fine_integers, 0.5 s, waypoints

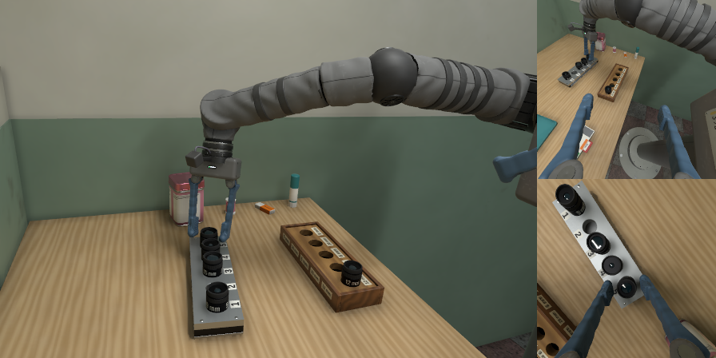R 698 -359 66, 14 22 -97, 85 -52 0, 52. L 332 21 328, 17 -76 -63, -98 -21 0, 124. Camera 860 378 471, -34 -87 -35, -94 34 7
69816,-35878,6563,-26139,-14600,-3458,5229,33222,2066,32767,18918,-15297,9073,12400

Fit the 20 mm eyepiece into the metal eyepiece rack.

69816,-35880,8563,-26197,-14484,-3469,5226,33193,2055,32767,18919,-15301,9071,12400
